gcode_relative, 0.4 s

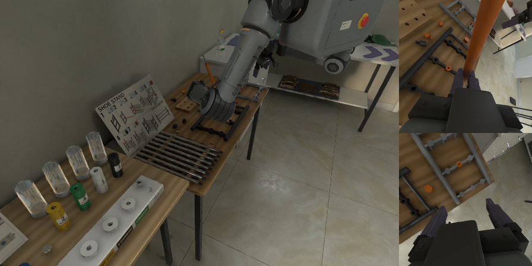R 498 -260 225, 33 -19 -92, 15 -96 25, 94. L 388 140 192, 37 -72 -58, -63 -66 42, 15. Base. Camera -514 846 862, 66 -42 -62, -54 -84 0

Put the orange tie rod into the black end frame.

T2 G91 G1 X39.7 Y-42.3 Z0.3 A9.3 B-20.6 C-13.5 S0.2
